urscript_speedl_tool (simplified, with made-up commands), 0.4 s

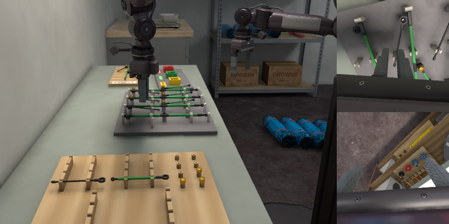R 295 331 1404, 0 100 0, -63 0 -78, 110. L -76 331 1029, 0 100 0, 26 0 97, 14. Base. Camera 412, 0 35 94, 100 0 0

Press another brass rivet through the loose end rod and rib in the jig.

right: speedl(in_tool([0.001, 0.000, 0.000, 0.00, 0.00, 0.00]), a=5)
right: rq_move(0)
left: speedl(in_tool([-0.133, -0.185, -0.008, 0.00, 0.00, -0.99]), a=5)
left: rq_move(200)
set_base([0.000, 0.000, 0.000])
